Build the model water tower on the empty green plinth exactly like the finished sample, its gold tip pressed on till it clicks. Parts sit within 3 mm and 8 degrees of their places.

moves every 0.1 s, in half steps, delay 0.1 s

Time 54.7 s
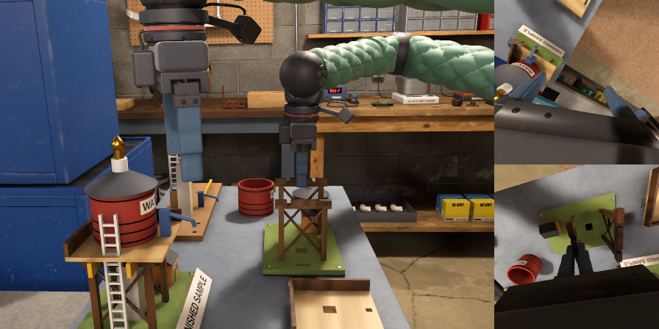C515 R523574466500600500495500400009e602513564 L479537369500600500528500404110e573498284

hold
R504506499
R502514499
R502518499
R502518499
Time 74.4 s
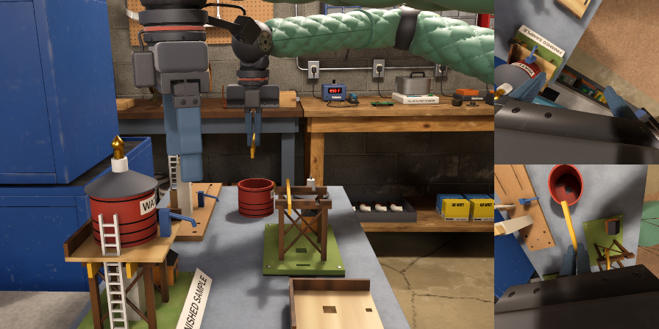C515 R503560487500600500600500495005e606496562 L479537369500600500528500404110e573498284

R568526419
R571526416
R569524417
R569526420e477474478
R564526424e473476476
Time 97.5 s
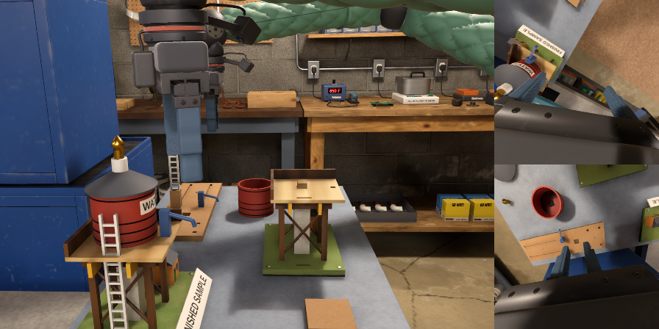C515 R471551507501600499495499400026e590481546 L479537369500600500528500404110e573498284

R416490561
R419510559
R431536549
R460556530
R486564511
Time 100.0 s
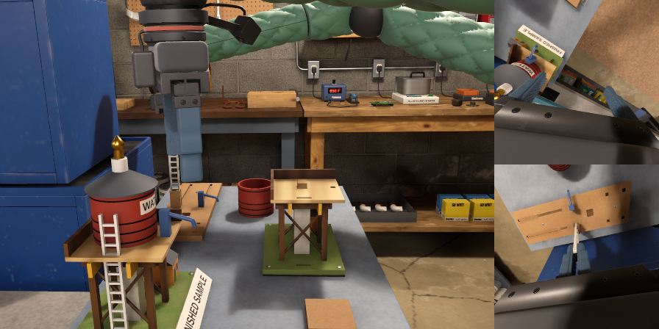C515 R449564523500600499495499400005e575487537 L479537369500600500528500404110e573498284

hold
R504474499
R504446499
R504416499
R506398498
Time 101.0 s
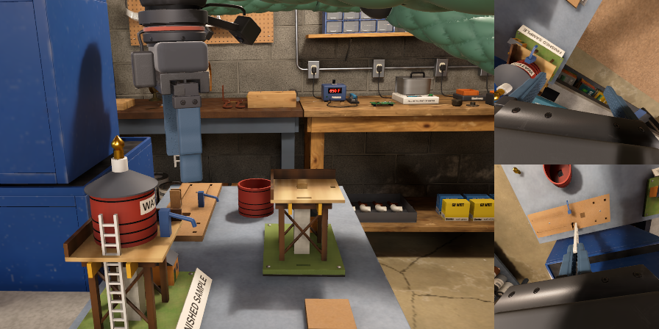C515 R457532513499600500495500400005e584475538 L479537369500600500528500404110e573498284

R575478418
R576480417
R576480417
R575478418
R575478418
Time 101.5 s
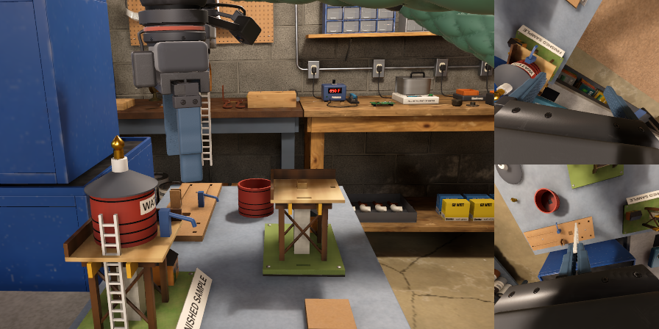C515 R477526491499600500495500400005e594471543 L479537369500600500528500404110e573498284

R575480418
R574480416
R575480415
R576478417
R576480417
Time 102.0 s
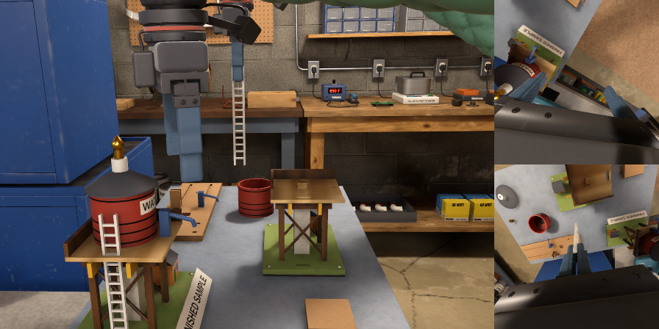C515 R496521470500600500495500400005e600465543 L479537369500600500528500404110e573498284

R577480414
R572482418
R574488416
R570514424
R562540434
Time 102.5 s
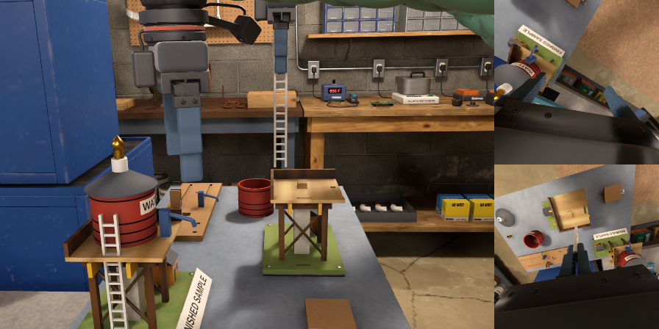C515 R515518448500600500495500400005e604457539 L479537369500600500528500404110e573498285

R545548450
R529542469
R513524487
R506510495500500500500
hold
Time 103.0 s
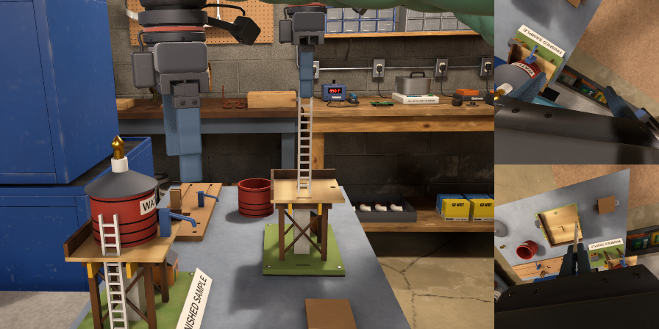C515 R521527440500600499495499400005e602456538 L479537369500600500528500404110e573498285

hold
hold
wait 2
R502502499
hold
hold
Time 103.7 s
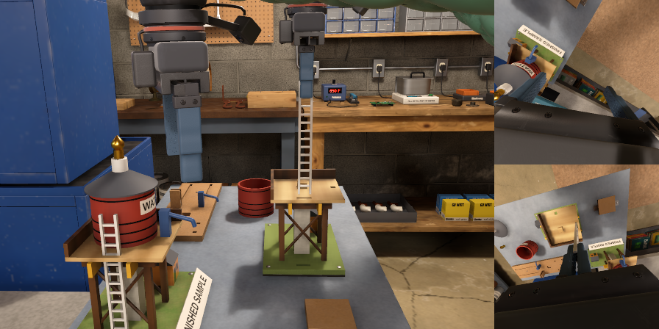C515 R521527440500600499495499400005e602456537 L479537369500600500528500404110e573498285

hold
R503504497
R502508499
R503510500
R503510500
hold
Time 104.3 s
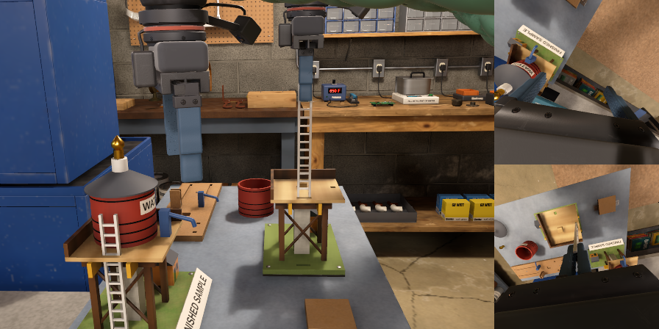C515 R521528440500600500495500400005e601457538 L479537369500600500528500404110e573498285

R503502497
hold
hold
R503520500
R503540500
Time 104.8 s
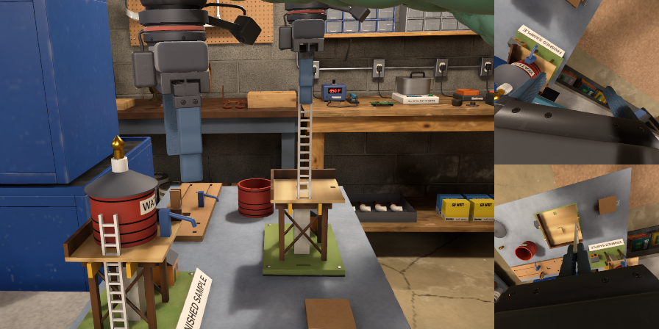C515 R521531440500600500495500400005e601457538 L479537369500600500528500404110e573498285

R503552500
R504556499
R504558499
R503556497
R502556499
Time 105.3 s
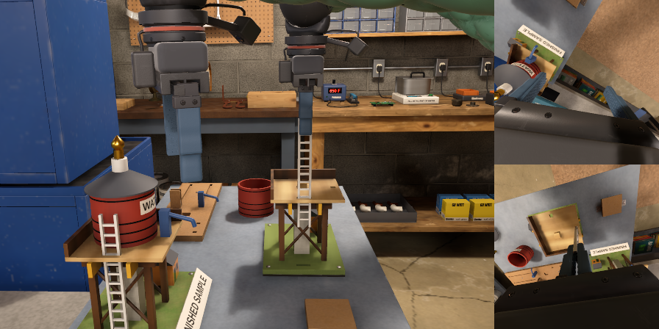C515 R521545440500600500495500400005e597461538 L479537369500600500528500404110e573498285

R504556499e469520494
R503556500
R503554500
R503546500
R503536497
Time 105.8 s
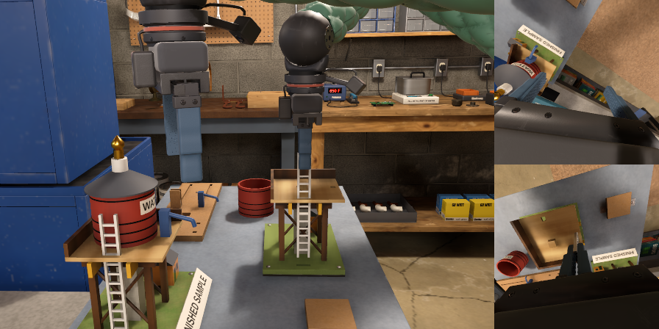C515 R521560441500600499495499400005e592465538 L479537369500600500528500404110e573498285

R503524497
R504518499
hold
hold
hold
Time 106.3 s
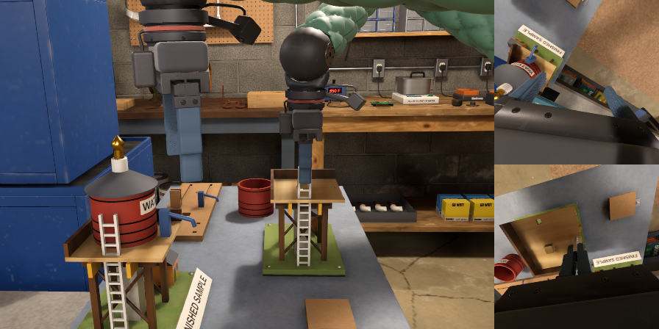C515 R521564440500600499495499400005e591466537 L479537369500600500528500404110e573497285

R502500499500500500517
hold
hold
hold
hold
hold
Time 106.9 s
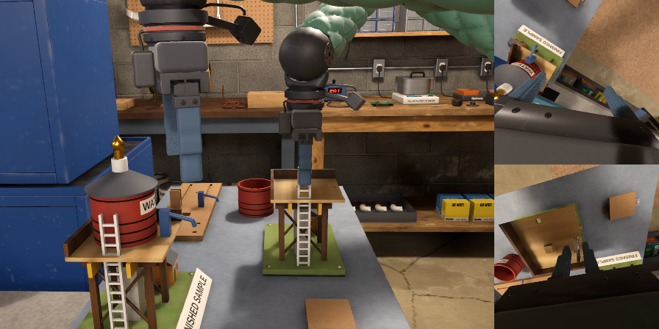C515 R521564440500600499495499400022e591466537 L479537369500600500528500404110e573497285

hold
R503476500
R501450502
R496426508
R488416520500500500512
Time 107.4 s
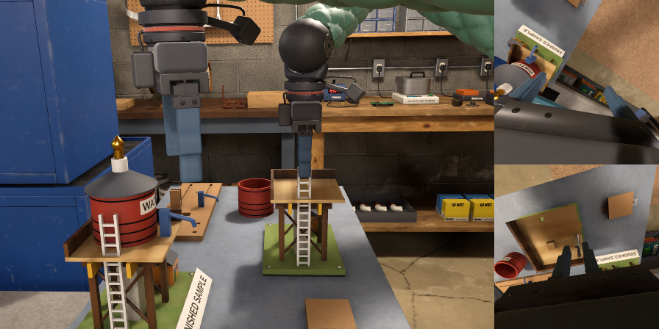C515 R521557441500600499495499400022e594464539 L479537369500600500528500404110e573497285

R470452545
R453502569
R445532581
R444544583
R445544578
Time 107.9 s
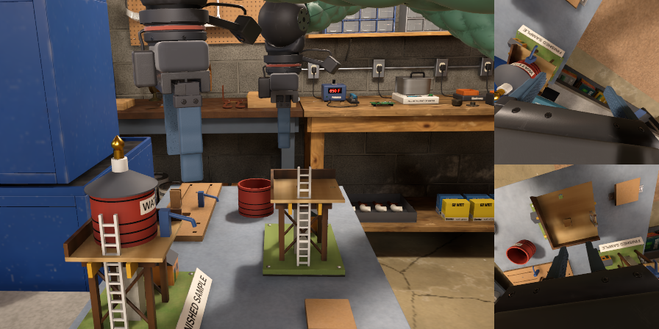C515 R509552457500600499495499400034e597472546 L479537369500600500528500404110e573498285

R450544577e485540513
R450544577e482540510
R448546579e479536507
R447544577
R448546579
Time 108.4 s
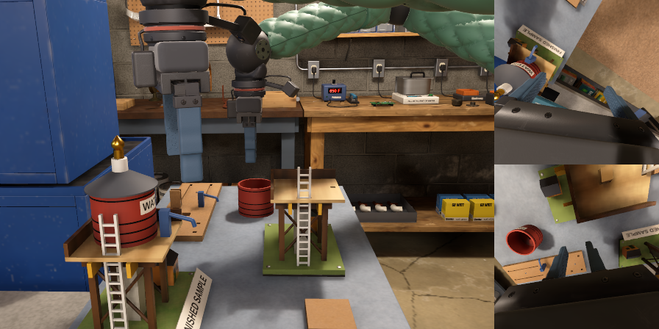C515 R495565479501600499495499400034e596483551 L479537369500600500528500404110e573497284

R448544579
R447544580
R447544580
R447544580
R447544580
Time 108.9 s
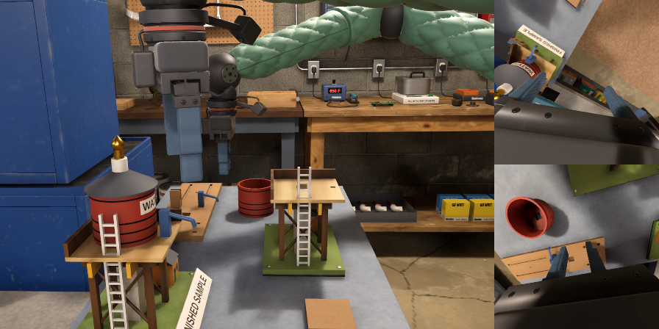C515 R480577501501600499495499400034e592490551 L479537369500600500528500404110e573497284

R447544577
R449546573503500503500
R455552568
R473558543
R491560515
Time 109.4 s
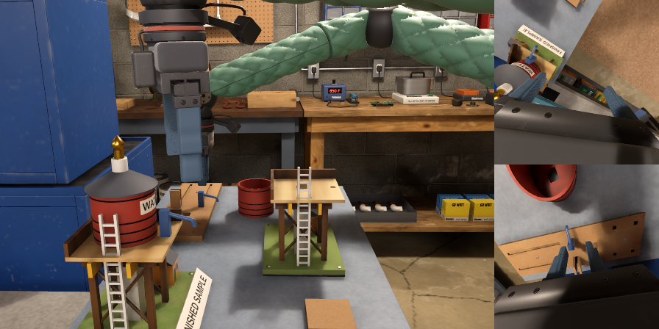C515 R466591521500600499495499400034e584496548 L479537369500600500528500404110e573497284

R500548500
R503532497
R503514497
hold
hold
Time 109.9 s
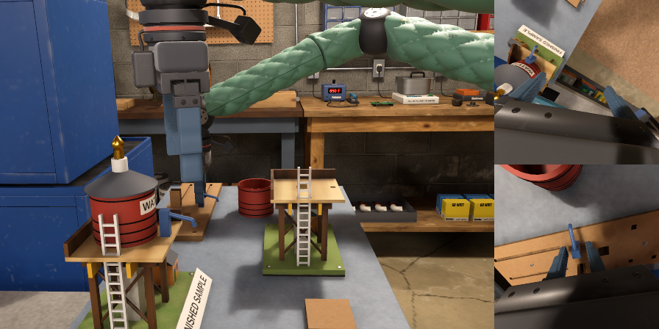C515 R465600521499600500495500400034e582498547 L479537369500600500528500404110e573497284

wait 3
R504496502
hold
R504498499
hold
hold
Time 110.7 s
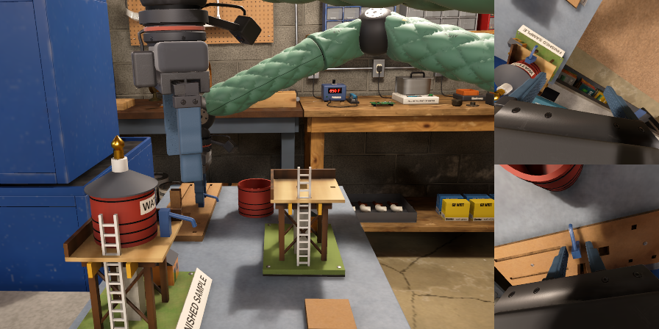C515 R465600522499600500495500400034e582498547 L479537369500600500528500404110e573497284

R503498500500500500466
hold
hold
hold
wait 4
R504476499
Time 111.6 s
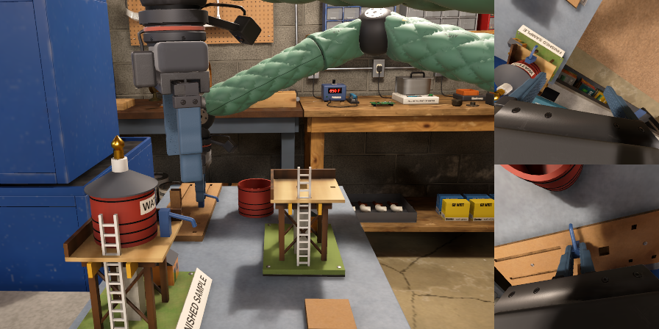C515 R465600522500600500495500400013e582498547 L479537369500600500528500404110e573497284

R508450494
R527432476
R548430458
R564436445
R571446439
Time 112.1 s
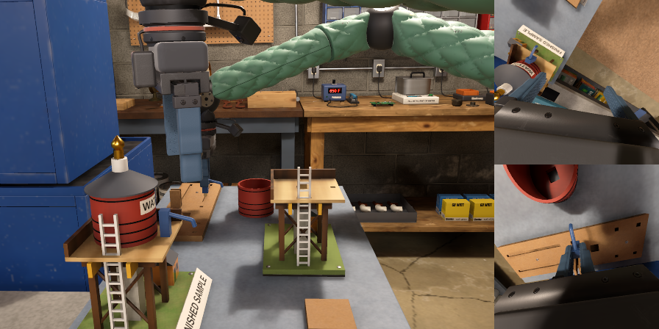C515 R472586515499600500495500400013e591494552 L479537369500600500528500404110e573497284

R574450436
R575448433
R575448433
R576450432
R575450433
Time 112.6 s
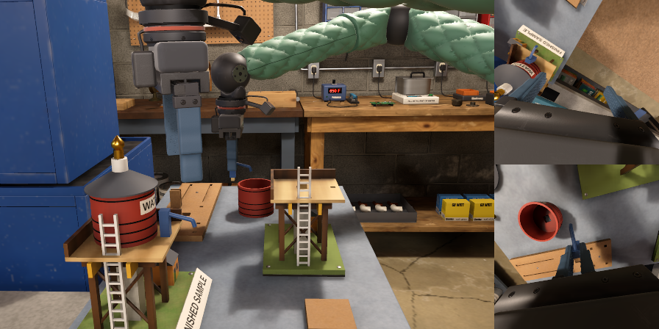C515 R490572498499600500495500400013e602492558 L479537369500600500528500404110e573498284

R575450433
R576448432
R576450432
R575454433
R578462431
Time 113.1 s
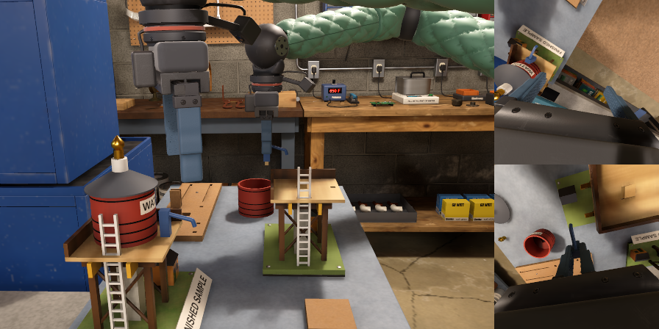C515 R510558480499600500495500400013e608488560 L479537369500600500528500404110e573498284

R580480427
R580500427
R577522429
R573538435
R556540451
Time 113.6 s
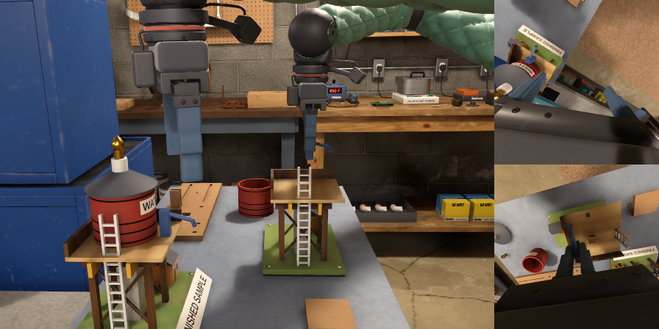C515 R530557461499600500495500400013e609482558 L479537369500600500528500404110e573498285

R537530467
R520516481
hold
hold
hold
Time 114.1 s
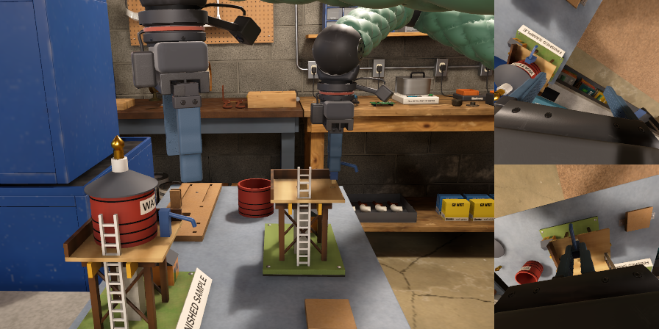C515 R537563455500600500495500400013e607481557 L479537369500600500528500404110e573498285

hold
hold
R502502499
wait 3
R503506500
R503510500
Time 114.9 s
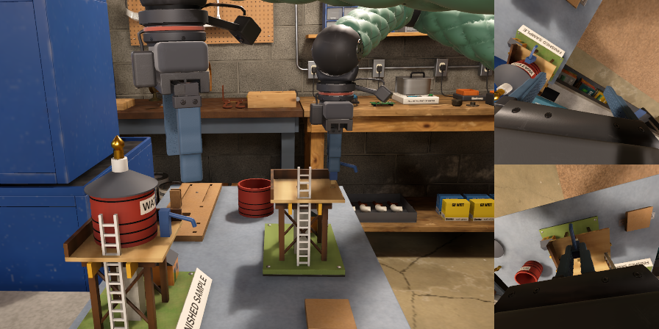C515 R536563455500600500495500400013e607481556 L479537369500600500528500404110e573498285

R503512500
R502510499
hold
hold
hold
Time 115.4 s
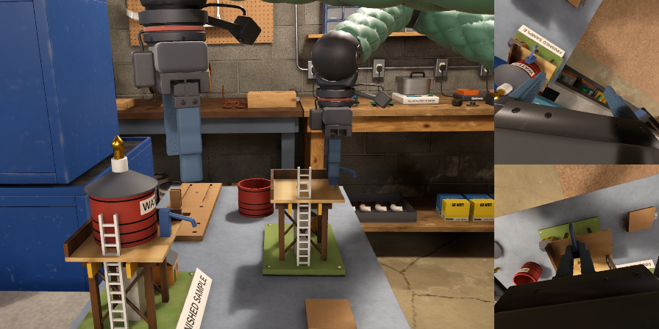C515 R536565455500600500495500400013e606482556 L479537369500600500528500404110e573498285

R504506499
R504510499
R503508500
hold
hold
hold
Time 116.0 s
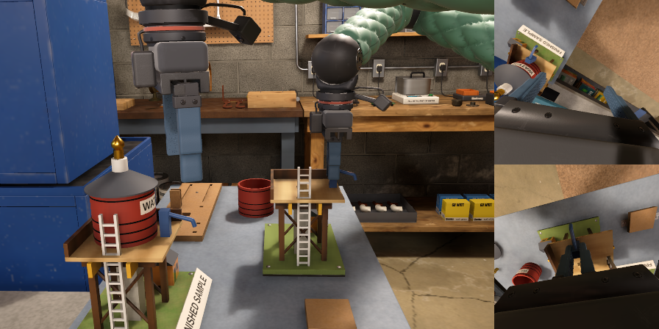C515 R536567455500600500495500400013e606482556 L479537369500600500528500404110e573498285

R504500499500500500517
hold
hold
hold
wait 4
R502476499
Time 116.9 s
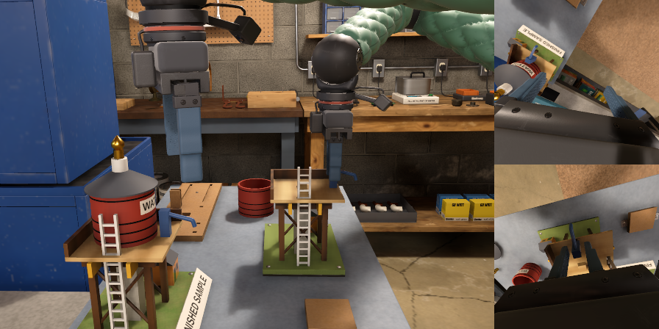C515 R536567455500600500495500400030e606482557 L479537369500600500528500404110e573498285

R498450504e504494499
R489432525500506500500
R478434546500512500540
R465468570500516500540
R455508586500520500540
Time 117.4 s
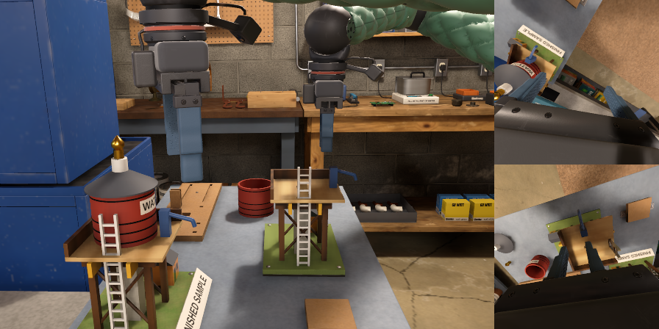C515 R531553464500600499488499401055e613486561 L479537369500600500528500404110e573498285

R448530594502522499540
R450532593503522500537
R451534592503522500500
R454536592501520502500
R456546591501520502500
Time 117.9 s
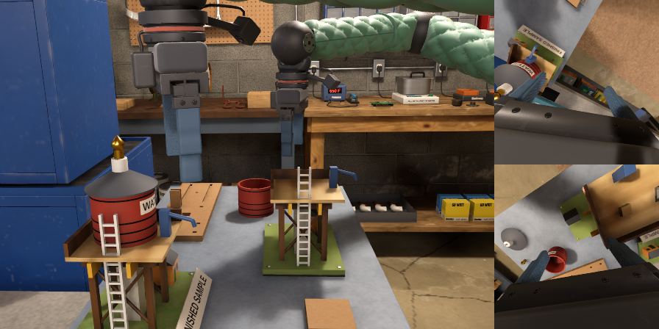C515 R517562489500600499468499405110e617503568 L479537369500600500528500404110e573498284

R460558584501520502500
R462564580503518500500
R461568581503518500500e490520500
R462566580503518500500e489514499
R467562574501518502500e486522499
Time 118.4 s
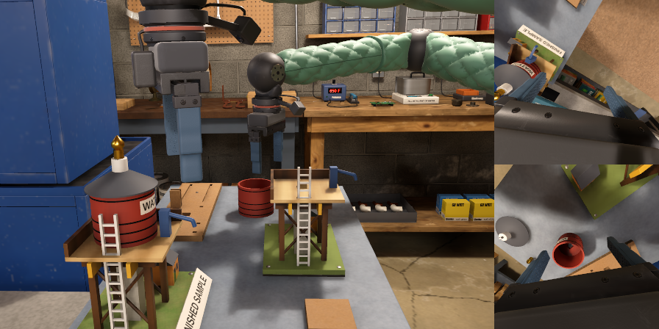C515 R505578511501600500452500412110e617511570 L479537369500600500528500404110e573498284

R476548559501514502500e482522497
R485534541501508502500e486522499
R495516522501504502500e483512496
Re486508496
hold
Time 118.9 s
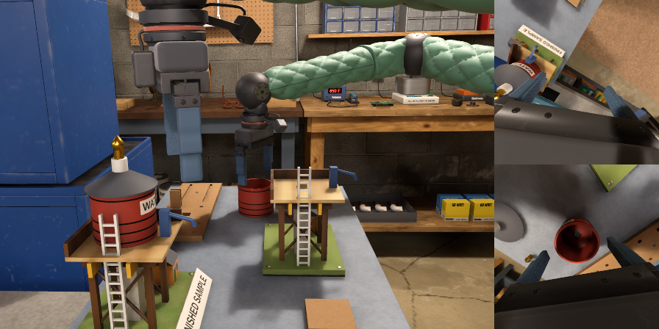C515 R500587521500600500446500416110e616513570 L479537369500600500528500404110e573498284

hold
R507518499
R507536499
R508540501e485522497
R507528502e487514497
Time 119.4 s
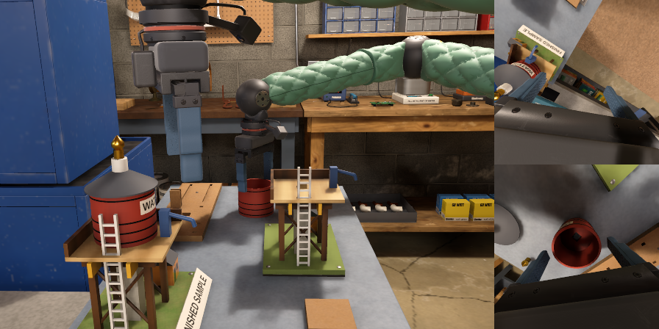C515 R500592520500600500446500416110e615516570 L479537369500600500528500404110e573498284

R508514501
hold
hold
R506498501500500500494
hold
